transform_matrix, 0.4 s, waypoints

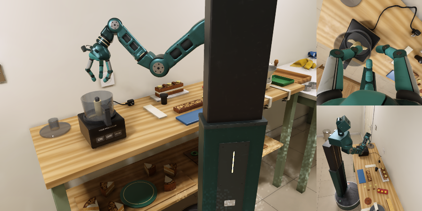R 172 535 274, 4 15 -99, 54 -84 -10, 39, tips 0 -28 152, 24 14 153, -24 14 153. Base. Camera -960 299 619, 91 -2 -41, -5 -100 -5
matrix: 0.843 0.536 0.043 0.172 0.525 -0.838 0.149 0.535 0.116 -0.103 -0.988 0.274; gripper: 0.039; thumb: 0.000 -0.028 0.152; index: 0.024 0.014 0.153; middle: -0.024 0.014 0.153
base: 0.000 0.000 0.000

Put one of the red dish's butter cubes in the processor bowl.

matrix: 0.866 0.471 0.171 0.270 0.418 -0.867 0.270 0.496 0.275 -0.162 -0.948 0.274; gripper: 0.023; thumb: 0.000 -0.023 0.151; index: 0.019 0.011 0.150; middle: -0.018 0.010 0.150
